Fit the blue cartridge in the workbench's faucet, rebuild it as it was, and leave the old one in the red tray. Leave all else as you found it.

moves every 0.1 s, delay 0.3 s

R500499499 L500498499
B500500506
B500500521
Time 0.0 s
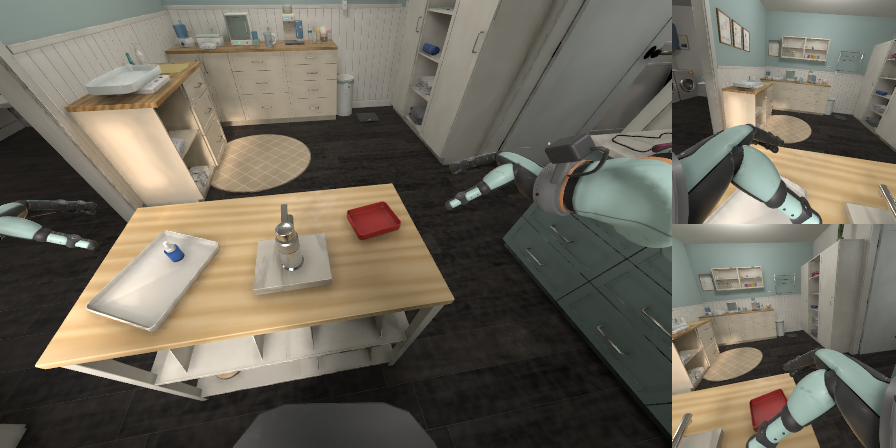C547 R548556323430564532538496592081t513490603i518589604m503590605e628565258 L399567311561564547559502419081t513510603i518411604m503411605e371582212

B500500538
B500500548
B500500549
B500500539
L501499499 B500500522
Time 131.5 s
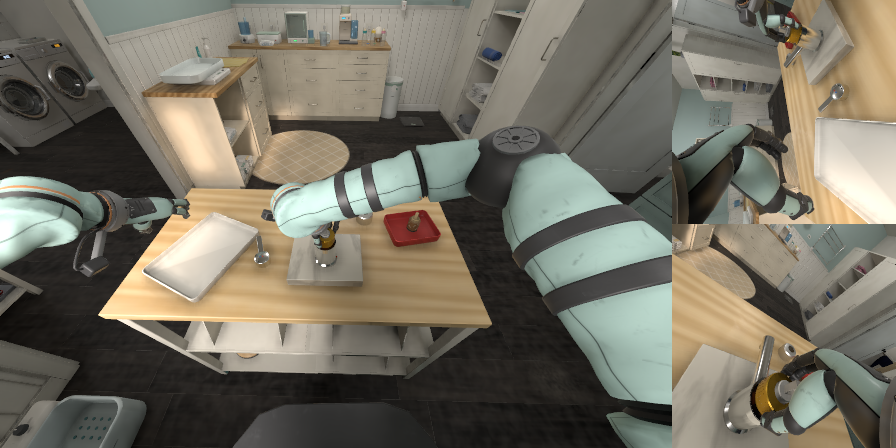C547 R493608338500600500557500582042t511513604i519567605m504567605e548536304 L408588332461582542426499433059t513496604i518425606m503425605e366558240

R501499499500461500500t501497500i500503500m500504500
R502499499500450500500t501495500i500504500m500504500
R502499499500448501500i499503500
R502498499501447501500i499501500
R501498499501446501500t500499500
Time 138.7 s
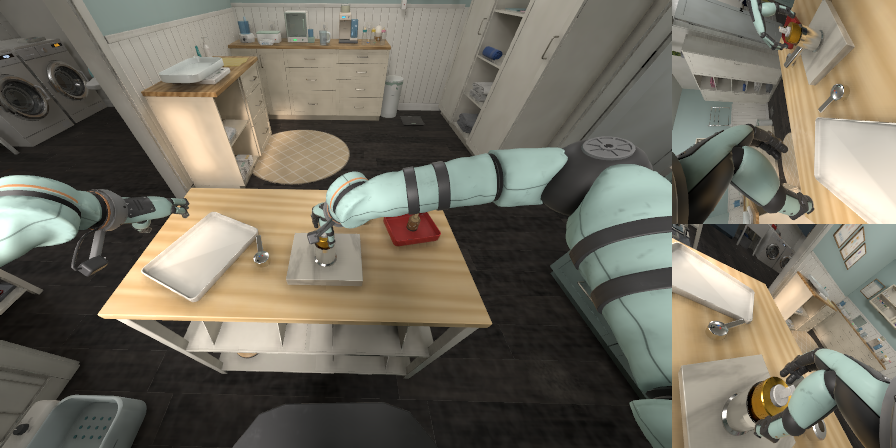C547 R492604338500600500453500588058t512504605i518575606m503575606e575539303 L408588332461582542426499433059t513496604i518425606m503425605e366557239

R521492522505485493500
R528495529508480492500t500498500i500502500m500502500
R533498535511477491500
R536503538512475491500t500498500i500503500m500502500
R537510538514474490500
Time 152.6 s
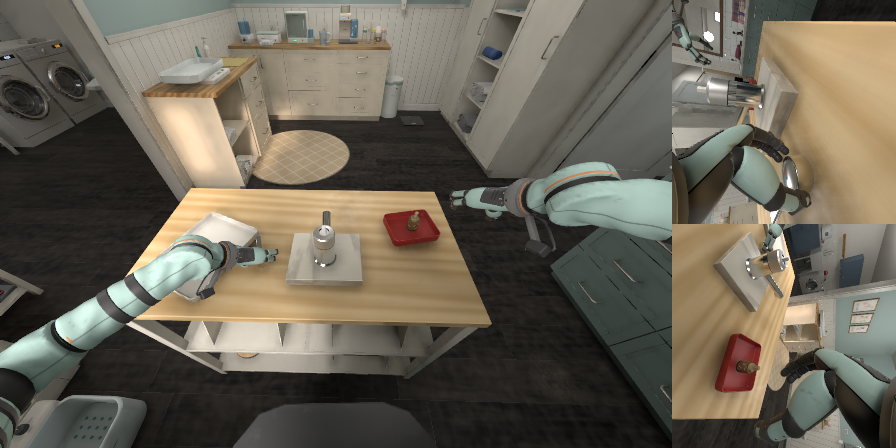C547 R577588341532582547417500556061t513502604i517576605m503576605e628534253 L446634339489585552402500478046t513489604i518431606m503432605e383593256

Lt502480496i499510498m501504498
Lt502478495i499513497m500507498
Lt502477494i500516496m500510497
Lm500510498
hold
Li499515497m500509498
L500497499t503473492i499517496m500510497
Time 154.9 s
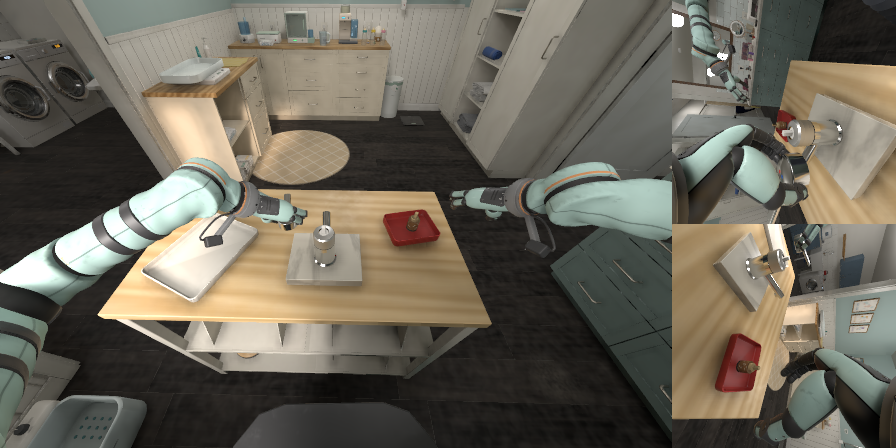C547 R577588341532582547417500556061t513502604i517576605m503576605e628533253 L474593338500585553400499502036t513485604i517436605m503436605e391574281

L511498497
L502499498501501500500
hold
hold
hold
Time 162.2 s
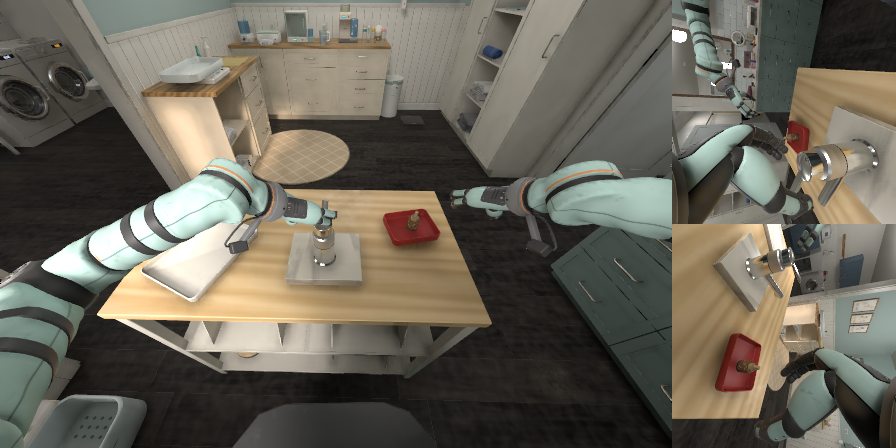C547 R576588341532582547417500556061t513502604i517576605m503576605e628533253 L486587332504580559400501506057t513496604i518426605m504426605e396575285

L445500499499484500500e472490465
L445500499499484500500e475490464
L445501499500484501500
L445502500500483501500
L444502500499483501500
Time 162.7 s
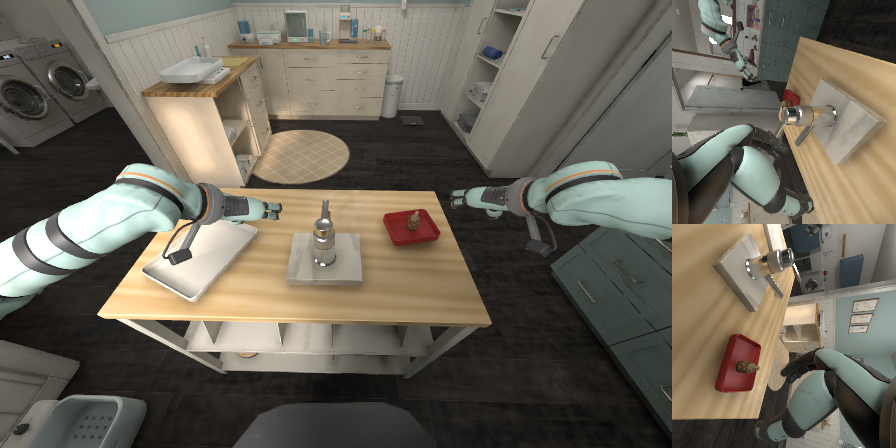C547 R577588341532582547417500556061t513502604i517576605m503576605e628533253 L455586332486581557403501475058t513496604i518425605m504425605e378568267

L445502499499484500500
L449501499500485500500
L454500500500486501500t500501500i500499500e494486478
L466500500500490501500
L479500499500494501500
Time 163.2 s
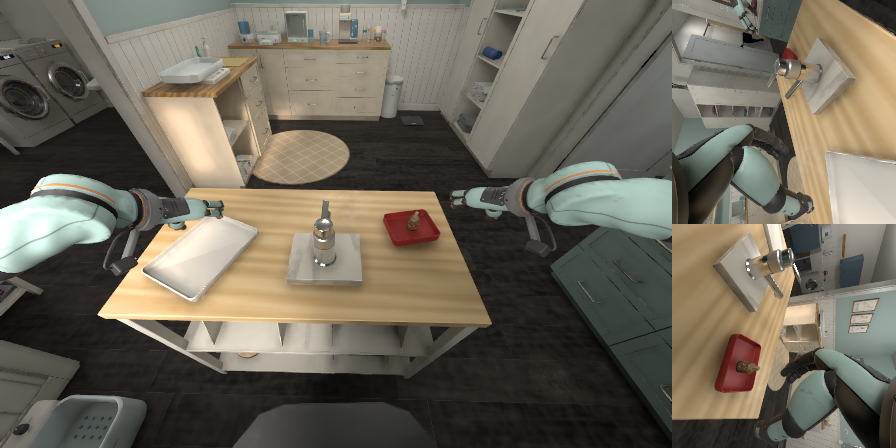C547 R577588341532582547417500556061t513502604i517576605m503576605e628533254 L424587332470582549416501446058t513496604i518425605m504425605e367558247

L490499499500496501500
L497499499
L500499499500500500500
hold
hold
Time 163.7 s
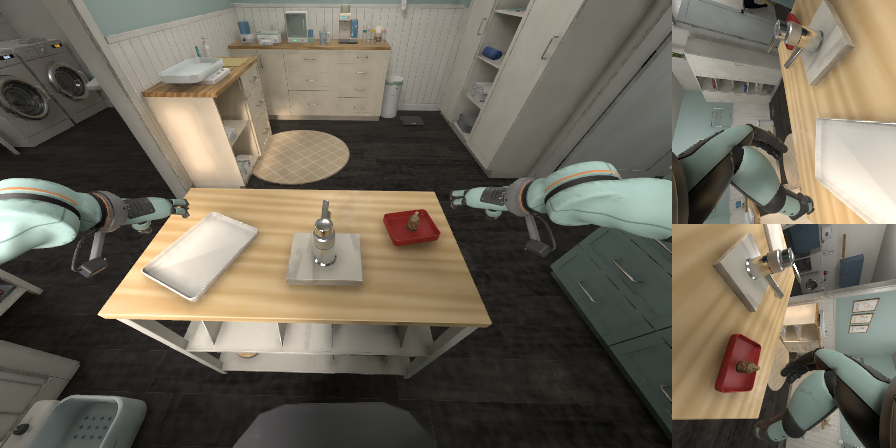C547 R577588341532582547417500556061t513502604i517576605m503576605e628533254 L408588332462582543426500433059t513497604i518424605m504425605e365552239

hold
hold
hold
hold
hold
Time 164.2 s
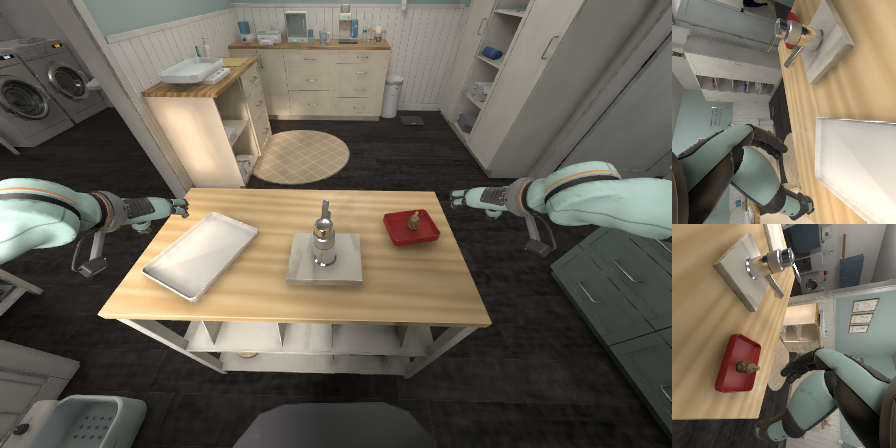C547 R577588341532582547417500556061t513502604i517576605m503576605e628533254 L407588332462582543426500433060t513497604i518424605m504425605e365552239

hold
hold
hold
hold
hold
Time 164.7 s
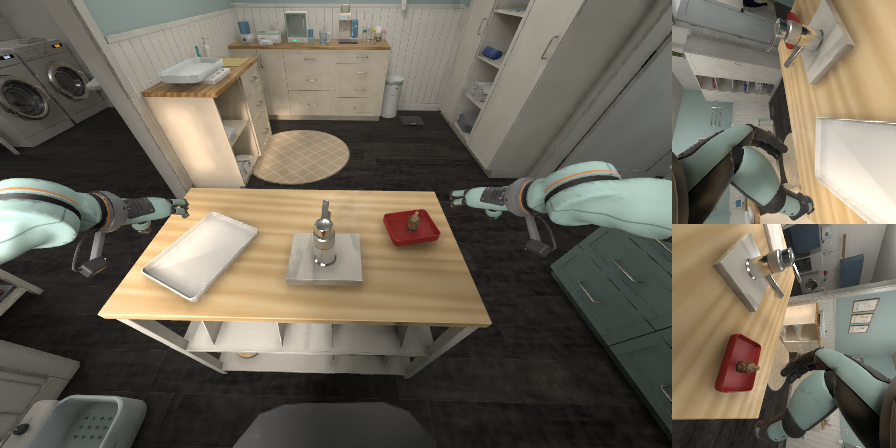C547 R577588341532582547417500556061t513502604i517576605m503576605e628533254 L408588332462582543426500433060t513497604i518424605m504425605e365552239

done
